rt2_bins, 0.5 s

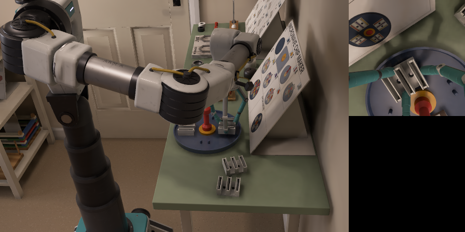R 483 41 901, 0 0 -100, -90 -43 0, 45, tips 0 -28 199, 27 16 199, -24 12 199. Base. Camera 477 -1017 1680, -13 81 -57, 99 9 -9

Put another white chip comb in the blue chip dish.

0 128 128 123 128 128 128 214 128 127 128 130 129 129 127 131 129 128 128 128
